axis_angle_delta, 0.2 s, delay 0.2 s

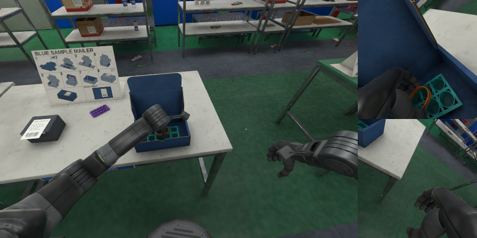R 345 -288 923, -17 -2 -99, 98 9 -17, 46, tips 15 16 124, 21 78 125, 4 78 126, -12 78 122, -27 79 109. L 507 140 851, 0 0 -100, -96 -29 0, 45, tips 15 -17 124, 21 -77 125, 4 -77 125, -12 -71 122, -28 -74 109. Base. Head 7 46. Camera 83 8 1405, 67 9 -74, 12 -99 0

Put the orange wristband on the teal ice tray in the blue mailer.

right position: 0.0 0.0 0.0; gripper: 4.6; thumb: 0.1 0.0 0.0; index: 0.0 0.1 0.0; middle: 0.0 0.0 0.0; ring: 0.0 0.0 0.0; little: 0.0 0.0 0.0
left position: 0.0 0.1 -0.8; rotation: -0.30 -0.95 -0.09 0.3; gripper: 4.9; thumb: 0.0 0.3 0.0; index: 0.0 -0.3 0.0; middle: 0.0 -0.3 0.0; ring: 0.0 -0.3 0.0; little: 0.0 -0.3 0.0
base: 0.0 0.0 0.0
